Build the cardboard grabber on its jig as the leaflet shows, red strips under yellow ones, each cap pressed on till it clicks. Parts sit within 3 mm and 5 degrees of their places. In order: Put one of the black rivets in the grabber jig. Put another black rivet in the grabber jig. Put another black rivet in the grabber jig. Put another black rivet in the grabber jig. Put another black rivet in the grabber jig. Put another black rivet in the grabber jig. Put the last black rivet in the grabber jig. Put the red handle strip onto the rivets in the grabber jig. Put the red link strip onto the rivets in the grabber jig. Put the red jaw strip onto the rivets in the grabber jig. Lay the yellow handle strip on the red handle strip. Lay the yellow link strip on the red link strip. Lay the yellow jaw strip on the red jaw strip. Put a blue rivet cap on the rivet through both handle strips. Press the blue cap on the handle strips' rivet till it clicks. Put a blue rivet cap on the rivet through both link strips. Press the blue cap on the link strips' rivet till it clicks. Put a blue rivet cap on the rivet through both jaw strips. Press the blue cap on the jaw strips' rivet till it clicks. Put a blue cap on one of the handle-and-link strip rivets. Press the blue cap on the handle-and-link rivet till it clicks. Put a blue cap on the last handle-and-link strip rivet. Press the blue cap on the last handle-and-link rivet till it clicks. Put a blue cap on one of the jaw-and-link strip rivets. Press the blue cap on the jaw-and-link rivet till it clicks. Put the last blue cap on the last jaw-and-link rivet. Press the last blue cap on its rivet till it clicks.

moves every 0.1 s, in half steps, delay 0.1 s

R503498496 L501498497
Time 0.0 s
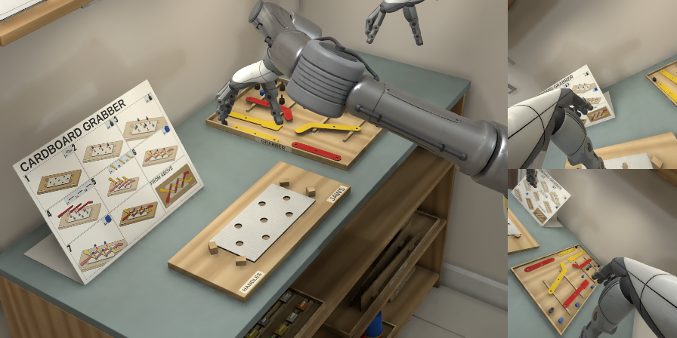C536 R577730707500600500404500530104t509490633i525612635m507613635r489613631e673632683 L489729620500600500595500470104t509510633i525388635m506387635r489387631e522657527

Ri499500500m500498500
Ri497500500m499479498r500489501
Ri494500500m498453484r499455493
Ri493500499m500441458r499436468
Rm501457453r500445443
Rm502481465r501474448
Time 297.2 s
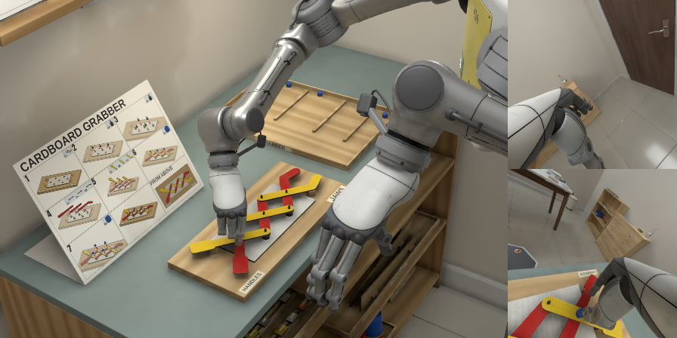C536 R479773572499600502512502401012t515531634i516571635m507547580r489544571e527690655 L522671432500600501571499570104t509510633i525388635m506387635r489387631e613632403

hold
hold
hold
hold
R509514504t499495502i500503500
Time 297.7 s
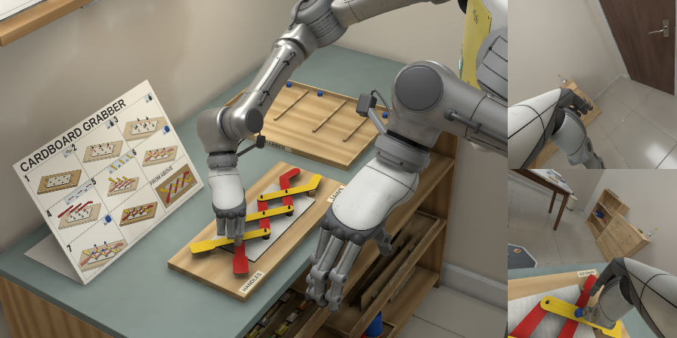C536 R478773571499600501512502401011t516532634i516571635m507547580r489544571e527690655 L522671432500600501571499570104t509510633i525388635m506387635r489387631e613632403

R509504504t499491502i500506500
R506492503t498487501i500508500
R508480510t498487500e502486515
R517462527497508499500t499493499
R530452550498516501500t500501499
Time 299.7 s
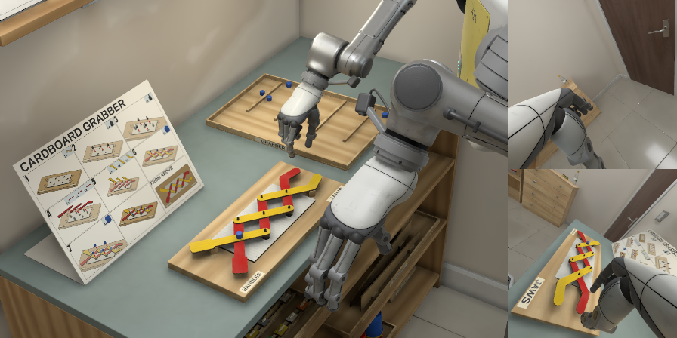C536 R516764641500600499424499435024t514523634i517579635m507547580r489544571e597675703 L522670433500600501571499570104t509510633i525388635m506387635r489387631e613632403

R551502595501540502500
R552502597500540500500
R551502595502540499500
R551502595503540501500
R552504597503540501500
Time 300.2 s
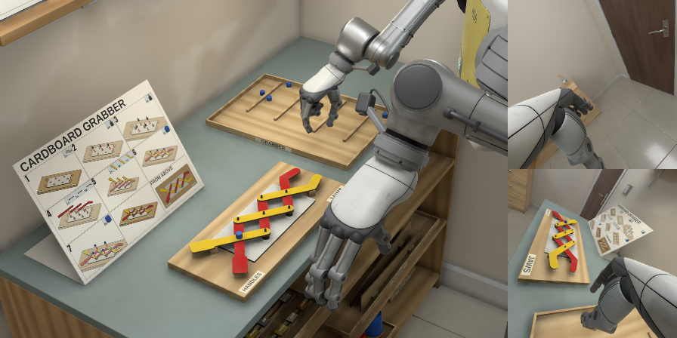C536 R529764666500600499406500465024t514523634i517579635m507547580r489544571e620669703 L522670433500600501571499570104t509510633i525388635m506387635r489387631e613632403

R552502597502540499500
R552502597502540499500
R552502597503540501500
R552504597503540501500
R552502597502542499500
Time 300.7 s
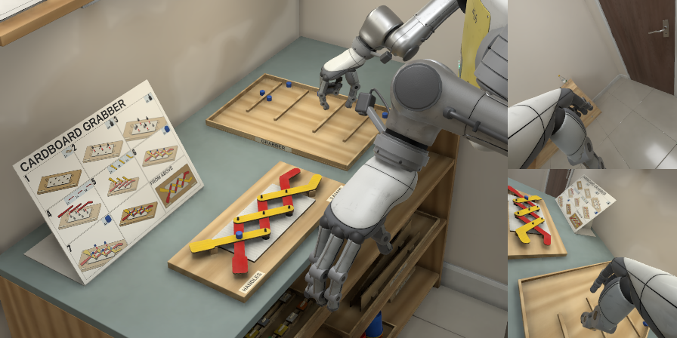C536 R542764690500600499400500499024t514523634i517579635m507547580r489544571e639667699 L522670433500600501571499570104t509510633i525388635m506387635r489387631e613632403

R552502597502542499500
R553504596502540499500
R553508596502540499500
R548522590503540501500
R542538580503538501500
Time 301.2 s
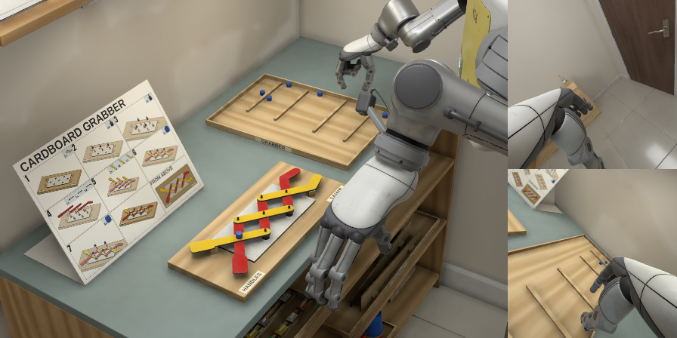C536 R555765715500600499406500534024t514523634i517579635m507547580r489544571e651668693 L522670433500600501571499570104t509510633i525388635m506387635r489387631e613632403

R531554556500534500500
R517562531502528499500
R508558514502518499500
R505544504
R501524502
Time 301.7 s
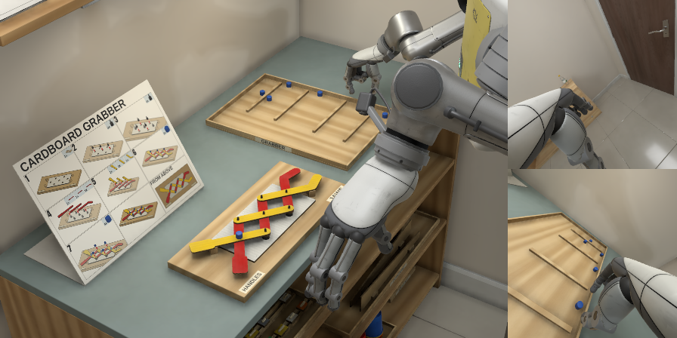C536 R561779725500600499416500555024t514523634i517579635m507547580r489544571e653684685 L522670433500600501571500570104t509510633i525388635m506387635r489387631e613632403

hold
hold
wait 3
R501500497
hold
hold
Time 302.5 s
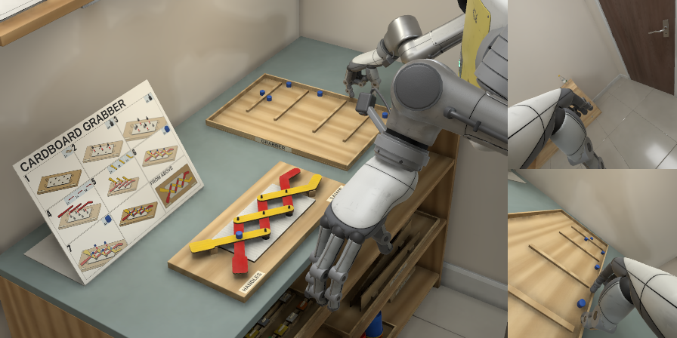C536 R561781725500600500416500555024t514523634i517579635m507547580r489544571e653687684 L522670433500600500571500570104t509510633i525388635m506387635r489387631e613632403

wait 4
R497508495t501503500i500497500
R493516492t501505500i500495500
R494520494
R499518498t501504500i500495500
R502512499t501504500i500495500
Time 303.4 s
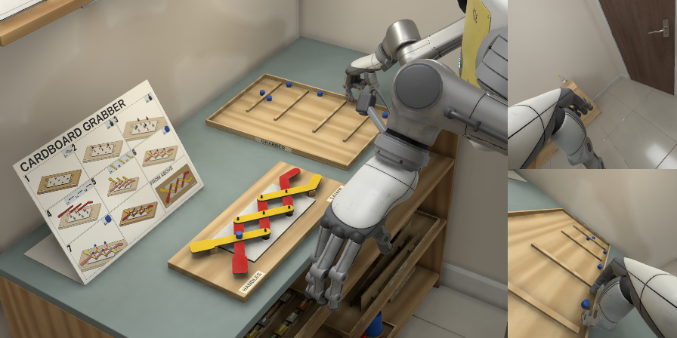C536 R560783724500600500416500555018t515527634i517575635m507547580r489544571e652690683 L522670433500600500571500570104t509510633i525388635m506387635r489387631e613632403

R502506499501498502500i500495500
Rt501504500i500495500
R502500499500500500500t501504500i500495500
Ri500494500
Rt500504500i500494500
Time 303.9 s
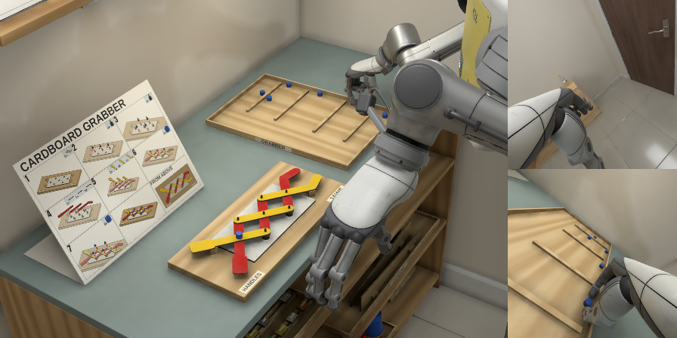C536 R560785724499600500416499554010t515532634i517569636m507547580r489544571e651691682 L522670433500600501571500570104t509510633i525388635m506387635r489387631e613632403

Rt500504500i500494500
Rt501504500i501493499
Rt501504500i501493499
Rt500503499i501494498
R502498499t500508497i501491497m500500497r500500497
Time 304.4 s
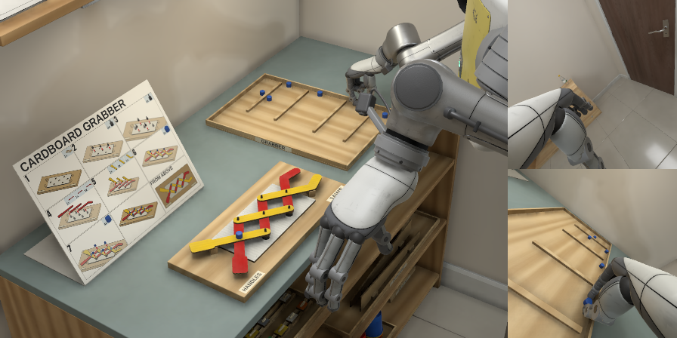C536 R560785724499600500416500554004t516535635i517563636m507547580r489544571e651691682 L522670433500600501571500570104t509510633i525388635m506387635r489387631e613632403

R502482499t500507497i501492497
R500458500500498500500t501508498i501493498m500500496r500500497
R496432493500494500500t501507499m500500497r500500497
R490418483500488500500i501494499m500500497r500500497
R478424457500484500500t501506499m500500497r500500497
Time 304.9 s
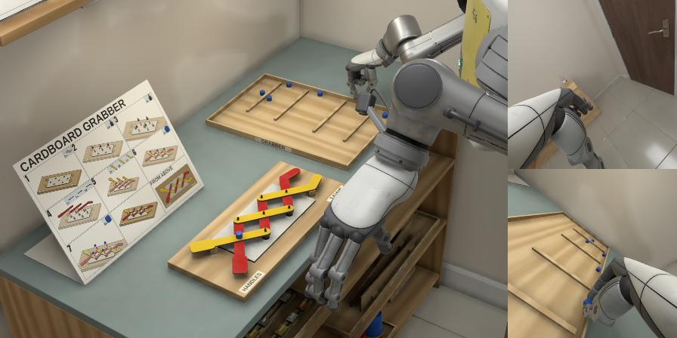C536 R560778724500600500415500553003t516535634i517562636m507547576r489544567e653685684 L522670433500600500571500570104t509510633i525388635m506387635r489387631e613632403

R465438433500484500500i501494498m500500497r500501498
R454462413500484500500
R451484404500482500500
R449496400498482501500e474526503
R448500398498482501500
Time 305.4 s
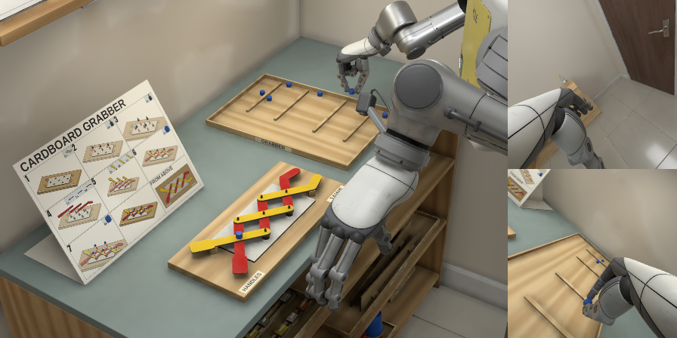C536 R550765706500600501408499540003t516535635i517562636m507547572r489545564e654679687 L522670433500600500571500570104t509510633i525388635m506387635r489387631e613632403

R447500401498484501500
R449500400497484499500
R449498400497482499500
R449498400500482500500
R449498400500482500500
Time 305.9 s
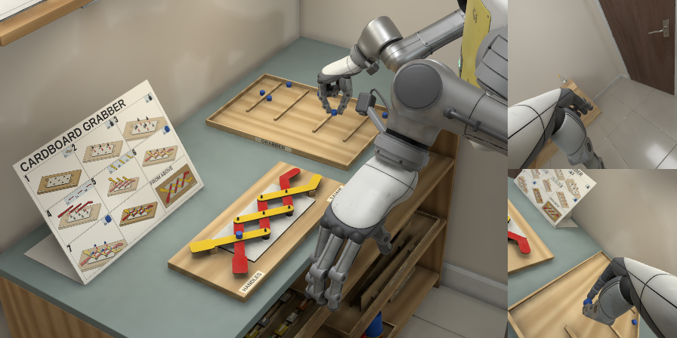C536 R537765681500600500403500526003t516535635i517562636m507547572r489545564e645689687 L522670433500600500571500570104t509510633i525388635m506387635r489387631e613632403

R449498400498484501500
R449498400498484501500e437546494
R449498400498482501500e431546490
R450498402498482501500
R449498400497482499500
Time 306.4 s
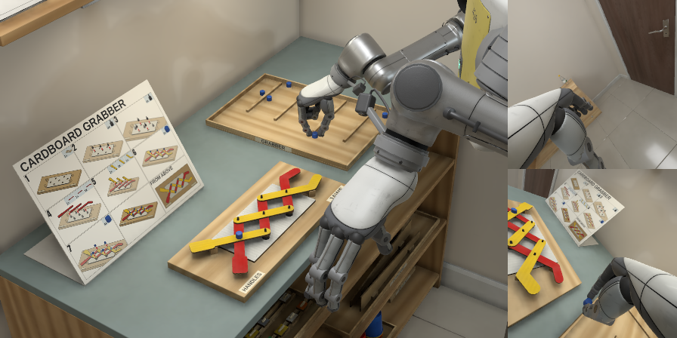C536 R524765657500600501401500513003t516535635i517562636m507547572r489545564e629702685 L522670432500600500571500570104t509510633i525388635m506387635r489387631e613632403

R450498402499484498500
R450498402500484500500
R450498402498482501500
R450498402498482501500
R450498402498484501500
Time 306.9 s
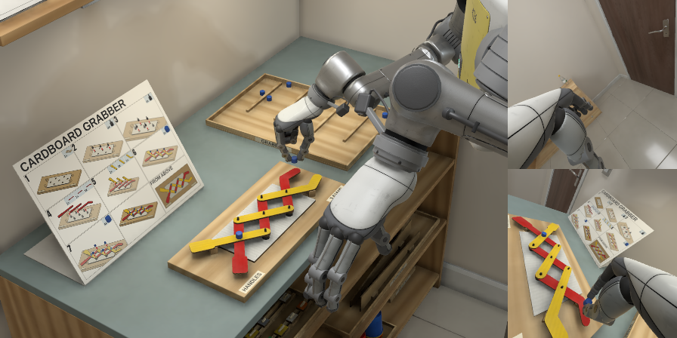C536 R509765629500600500400500496003t516535635i517562636m507547572r489545564e610716677 L522671432500600500571499570104t509510633i525388635m506387635r489387631e613632403

R451498404498484501500i500495499m500500501r500500501e416532455
R453502407498484501500e419526458
R457508414500484500500e427522456
R466518430500486500500
R475528450498490501500
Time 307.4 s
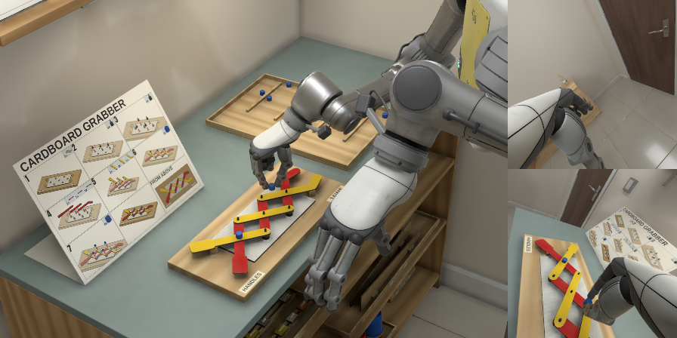C536 R496766604500600500402500482003t516536635i517563636m507547573r489545565e589724665 L522671432500600501571499570104t509510633i525388635m506387635r489387631e613632403

R486534471498494501500
R495530487
R501520497
hold
hold
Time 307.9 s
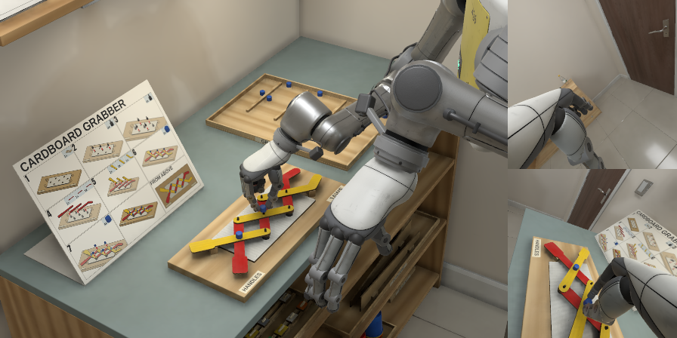C536 R492773596500600500403500476003t516536635i517563636m507547573r489545565e584727659 L522671432500600501571499570104t509510633i525388635m506387635r489387631e613632403

hold
hold
hold
R502498503
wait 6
R505498504498500505500
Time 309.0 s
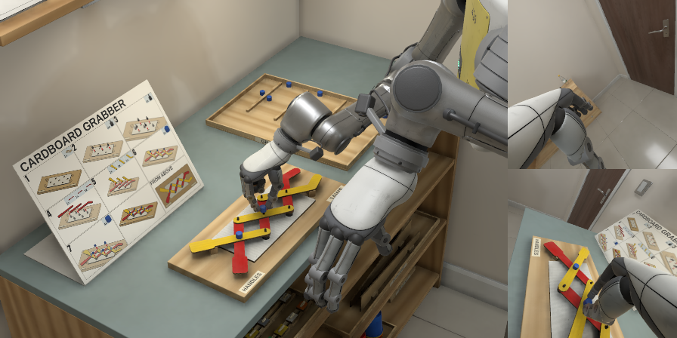C536 R492773597500600500403500477003t516536635i517563636m507547573r489545565e585727659 L522671432500600501571499570104t509510633i525388635m506387635r489387631e613632403

R508500507498500508500
R508502507
R504506503499500503500
R501508502
R503508501
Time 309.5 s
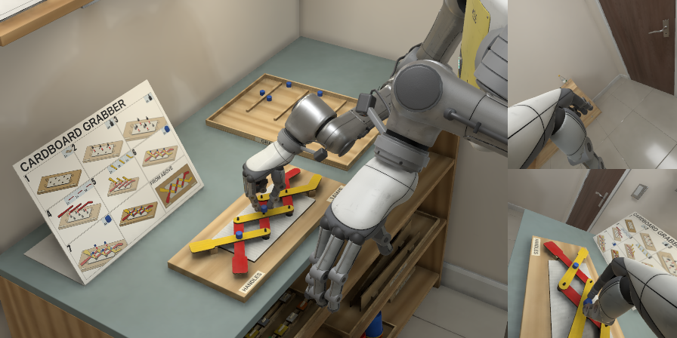C536 R493774597496600499403496477003t516536635i517563636m507547573r489545565e588727659 L522670432500600501571499570104t509510633i525388635m506387635r489387631e613632403

R503504501
hold
hold
Rt501504499i501496499
R501498502t500501500i500499500
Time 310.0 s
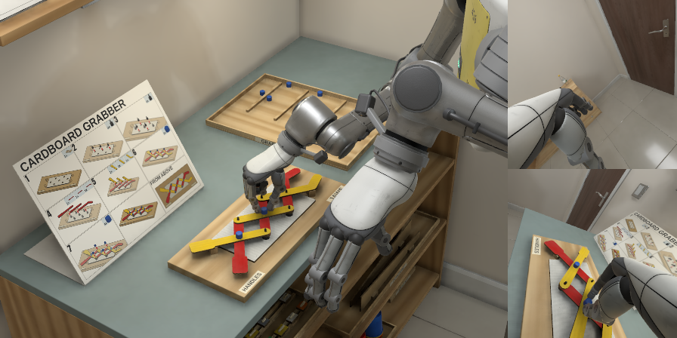C536 R493775597496600499403496477003t516536635i517563636m507547573r489545565e588728659 L522671432500600501571499570104t509510633i525388635m506387635r489387631e613632403

Rt500499500i500501500
hold
Rt500499500i500501500
R504496503t500499500i500501500
R501492502500500496500t499497500i499503500
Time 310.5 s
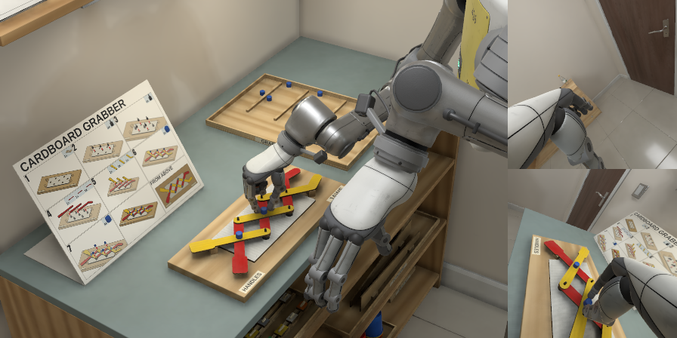C536 R493775597496600499403496477005t516534635i517564637m507547573r489545565e588728659 L522671432500600501571499570104t509510633i525388635m506387635r489387631e613632403

R499490503501500493500t499494499i499507499m500500502r500499502
R491486500502500495500i499507499m500499503r500499504
R486486499t500498500m500499504r500499505
R480490497t500501500i500502500m500499504
R478496498m500500502r500500502
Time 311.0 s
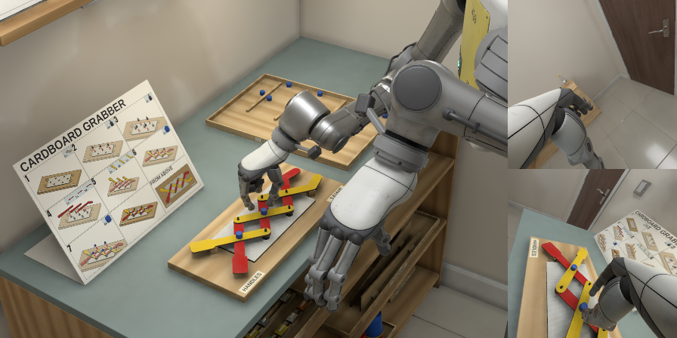C536 R491772597500600500403500477014t515529634i516571636m507546577r489544569e584727659 L522671432500600501571499570104t509510633i525388635m506387635r489387631e613632403

R487502501m500501502r500500501
R494506501
R501510502r500500501
R503514501
R504520503
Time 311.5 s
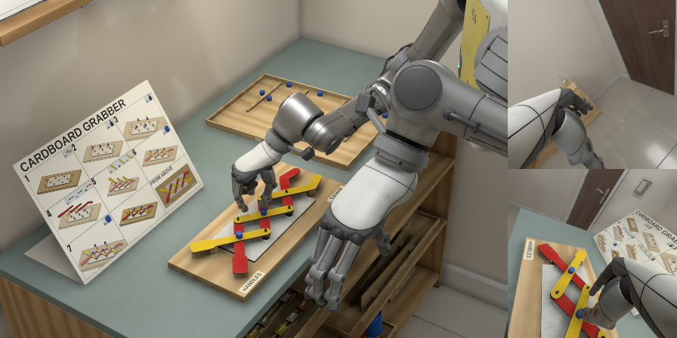C536 R488773596500600500403500476013t515530634i516571636m507547579r489544571e581727658 L522670432500600501571499570104t509510633i525388635m506387635r489387631e613632403

R502524503
R502524503t500500501
hold
hold
Rt500498502
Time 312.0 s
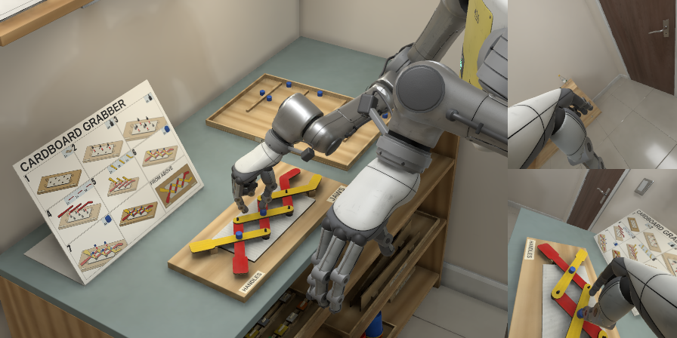C536 R488773596500600500403500476011t516532633i516571636m507547580r489544571e581727658 L523671432500600501571499570104t509510633i525388635m506387635r489387631e613632403

Rm500500501
R503516505
R503506505t500497501
R503494505
R505480509t499496501
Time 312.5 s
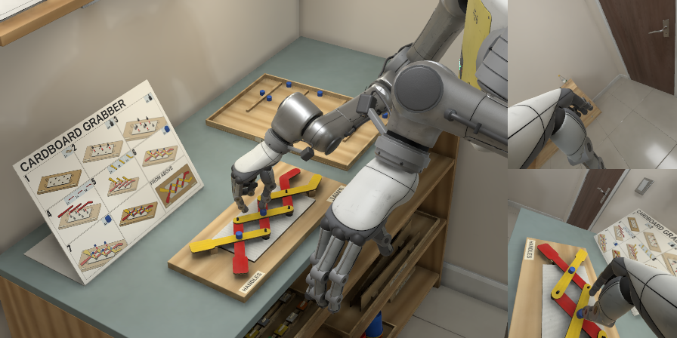C536 R488773596501600500403501476011t515532635i516571636m507547580r489544571e580727658 L522671432500600501571499570104t509510633i525388635m506387635r489387631e613632403

R513460527499502503500t500498500e507484528
R522452552500506500500t500500499e516476546
R529464578500512500500t500501499e536472553
R533482596500514500500e553472555
R534496607500516500500t500501500
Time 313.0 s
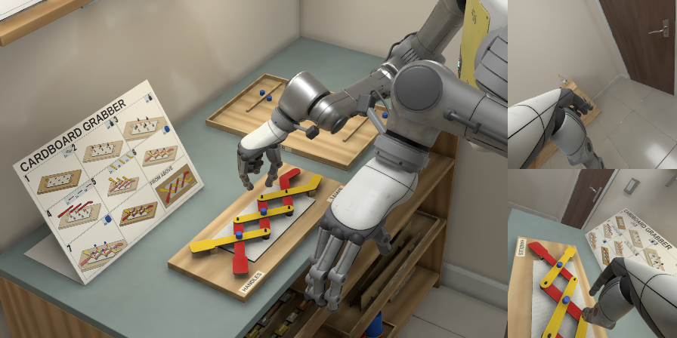C536 R492765608500600500402500482013t515530634i516571636m507547580r489544571e585723666 L522670432500600501571499570104t509510633i525388635m506387635r489387631e613632404

R534500607500516500500
R534500607500516500500
R534498607500516500500
R534500607500516500500
R536500606502516499500
